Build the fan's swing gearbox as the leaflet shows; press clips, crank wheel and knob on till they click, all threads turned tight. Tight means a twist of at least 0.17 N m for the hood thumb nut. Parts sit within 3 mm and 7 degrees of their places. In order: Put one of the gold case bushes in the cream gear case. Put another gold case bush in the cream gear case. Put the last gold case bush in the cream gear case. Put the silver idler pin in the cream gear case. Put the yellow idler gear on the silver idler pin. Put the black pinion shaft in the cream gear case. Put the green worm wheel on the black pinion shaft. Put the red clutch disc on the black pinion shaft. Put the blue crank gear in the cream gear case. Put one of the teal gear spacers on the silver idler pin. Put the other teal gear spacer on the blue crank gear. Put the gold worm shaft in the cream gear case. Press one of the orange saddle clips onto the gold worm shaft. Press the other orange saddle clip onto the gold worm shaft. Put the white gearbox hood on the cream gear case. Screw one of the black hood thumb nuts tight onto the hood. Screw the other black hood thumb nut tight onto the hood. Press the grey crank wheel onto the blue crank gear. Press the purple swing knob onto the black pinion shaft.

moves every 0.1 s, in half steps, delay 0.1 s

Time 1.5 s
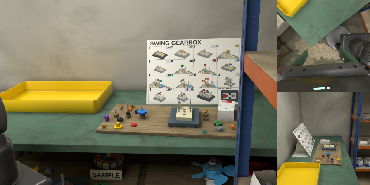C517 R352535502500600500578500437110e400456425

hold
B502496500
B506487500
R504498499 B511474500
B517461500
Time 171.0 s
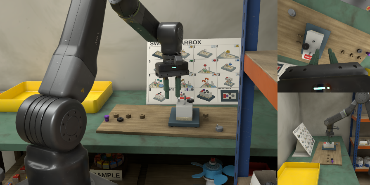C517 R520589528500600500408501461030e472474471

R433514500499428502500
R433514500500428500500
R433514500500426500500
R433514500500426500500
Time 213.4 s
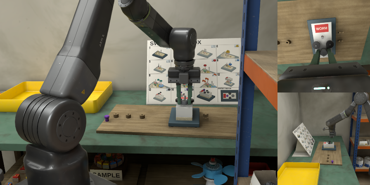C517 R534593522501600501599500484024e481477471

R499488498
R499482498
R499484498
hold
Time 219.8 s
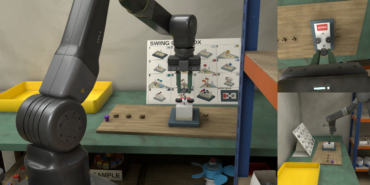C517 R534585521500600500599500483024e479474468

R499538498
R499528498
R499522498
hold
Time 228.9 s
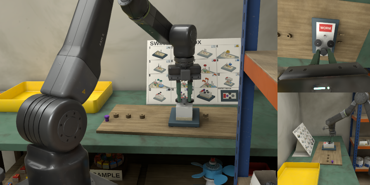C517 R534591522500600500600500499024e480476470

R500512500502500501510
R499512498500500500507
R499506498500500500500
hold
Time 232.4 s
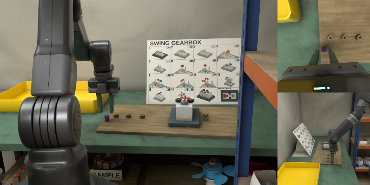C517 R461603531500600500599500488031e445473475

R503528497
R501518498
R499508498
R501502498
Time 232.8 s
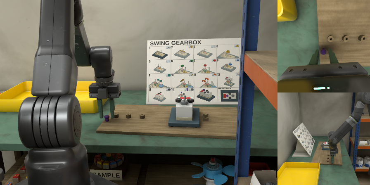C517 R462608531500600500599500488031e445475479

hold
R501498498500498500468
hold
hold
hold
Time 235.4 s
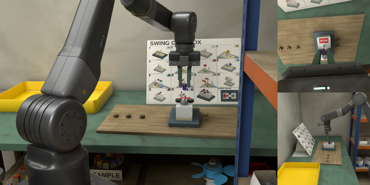C517 R536582534499600500599501484018e481479475

R498504499
R499500498500500500500
hold
hold
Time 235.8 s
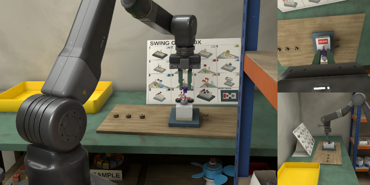C517 R536584534500600500599500483018e481480475

hold
hold
R498498499
R496498499
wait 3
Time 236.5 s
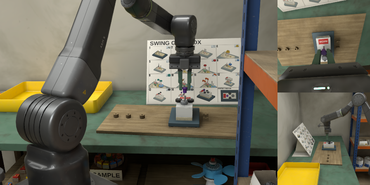C517 R536584534500600500599500483018e480480475

R498512499
R498522499
R498524499
R499520498
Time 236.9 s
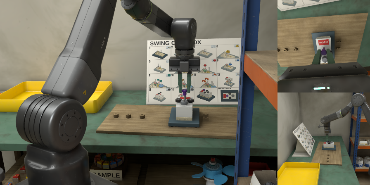C517 R536587535500600500599500483018e481481477

hold
hold
R498502499
hold
hold
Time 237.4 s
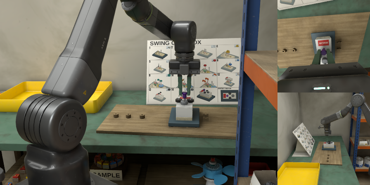C517 R536589534500600500599500483018e481481477

R498510499
R498518499
R498524499
R498526499
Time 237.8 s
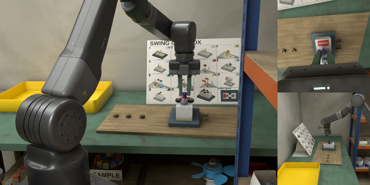C517 R536589534501600500599499483018e482482477

R498528499
hold
hold
R496514499
R496500499
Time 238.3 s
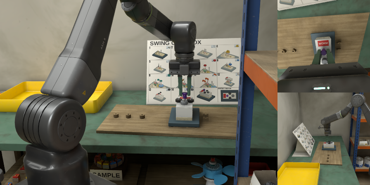C517 R536589535501600501599499483018e482482477

R497490497
R499484498
R499484498
hold
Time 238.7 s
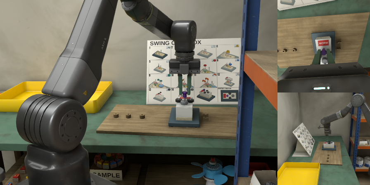C517 R536587535500600500599500483018e481481476

hold
R497502497
R498510499500500500510
R498510499500500500507
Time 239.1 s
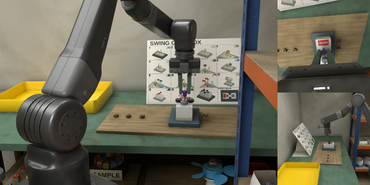C517 R536588534500600500599500483018e481481477

hold
hold
R499494498
R499474498
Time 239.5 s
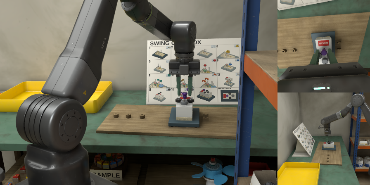C517 R536589534500600500599500483025e481481477

R501448498
R501422498
R499410498
R498414499
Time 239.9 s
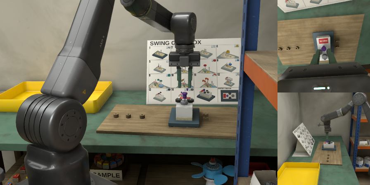C517 R536576534500600500599500483025e478477472

R498428499
R499450498
R499466498
R501484498
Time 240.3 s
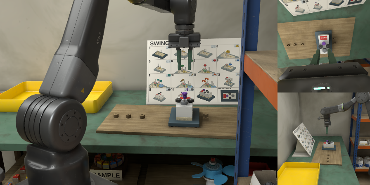C517 R536563534500600500599500483025e476474469

R500494500
hold
hold
hold
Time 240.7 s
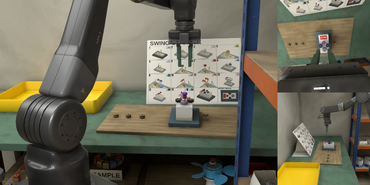C517 R536561535500600500599500483025e476474469

hold
hold
hold
hold
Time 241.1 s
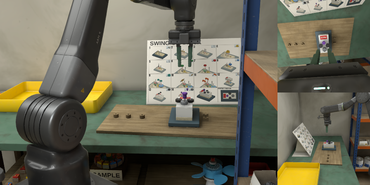C517 R536561535500600500599500483025e476474469

hold
R499498498
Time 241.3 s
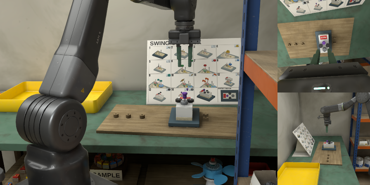C517 R536562535500600500599500483025e476474469

done
